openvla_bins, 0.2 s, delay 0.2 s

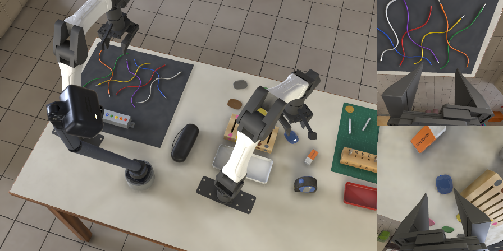R 386 16 1519, 4 48 88, -88 43 -19, 61. L -282 -295 1630, 4 50 87, -88 -38 26, 75. Camera 2147, -4 -49 -87

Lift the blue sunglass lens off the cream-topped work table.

125 134 134 127 127 129 196 128 128 128 128 128 128 255
